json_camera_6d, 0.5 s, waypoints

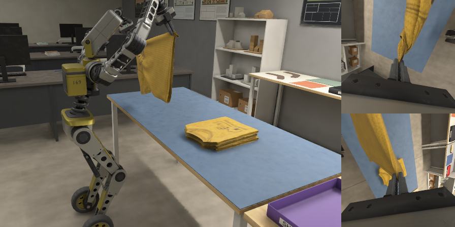R 10 -443 1548, 44 73 51, 76 -61 21, 5. L -291 -551 2104, 36 79 49, -81 53 -26, 3. Base. Camera 646, 3 -95 -32
{"right": {"position": [0.010, -0.443, 1.548], "rotation": [-0.471, -0.298, 0.830, 0.763, -0.609, 0.215], "gripper": 0.005}, "left": {"position": [-0.291, -0.551, 2.104], "rotation": [0.468, 0.298, -0.832, -0.806, 0.530, -0.264], "gripper": 0.003}, "base": [0.000, 0.000, 0.000]}

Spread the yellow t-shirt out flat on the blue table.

{"right": {"position": [0.010, -0.443, 1.548], "rotation": [-0.465, -0.302, 0.832, 0.771, -0.601, 0.212], "gripper": 0.000}, "left": {"position": [-0.291, -0.552, 2.104], "rotation": [0.476, 0.293, -0.829, -0.802, 0.531, -0.272], "gripper": 0.002}, "base": [0.000, 0.000, 0.000]}
